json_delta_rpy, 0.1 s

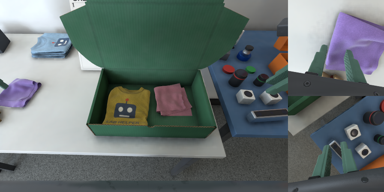R 427 -322 989, 20 1 -98, 92 -35 19, 19. L 563 578 823, 0 -12 -99, -15 -98 12, 33. Base. Head 0 54. Camera 200 0 1259, 58 0 -81, 0 -100 0

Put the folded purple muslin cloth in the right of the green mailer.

{"left": {"position": {"x": 0.0, "y": 0.0, "z": -2.1}}}
